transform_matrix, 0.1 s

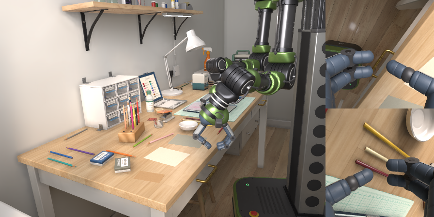R 377 79 790, 42 23 -88, 82 31 48, 17, tips 0 -17 129, 12 17 131, -12 17 131. L 350 543 817, 0 0 -100, 100 9 0, 17, tips 0 18 129, 12 -16 130, -12 -16 130. Base. Camera 348 1323 1188, 20 -94 -28, -98 -19 -6
right matrix: -0.382 0.822 0.423 0.377 0.922 0.309 0.233 0.079 0.060 0.479 -0.876 0.790; gripper: 0.017; thumb: 0.000 -0.017 0.129; index: 0.012 0.017 0.131; middle: -0.012 0.017 0.131
left matrix: -0.087 0.996 0.001 0.350 0.996 0.087 0.000 0.543 0.000 0.001 -1.000 0.817; gripper: 0.017; thumb: 0.000 0.018 0.129; index: 0.012 -0.016 0.130; middle: -0.012 -0.016 0.130
base: 0.000 0.000 0.000

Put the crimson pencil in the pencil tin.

right matrix: -0.079 0.951 0.300 0.352 0.986 0.030 0.162 0.140 0.145 0.308 -0.940 0.783; thumb: 0.000 -0.018 0.129
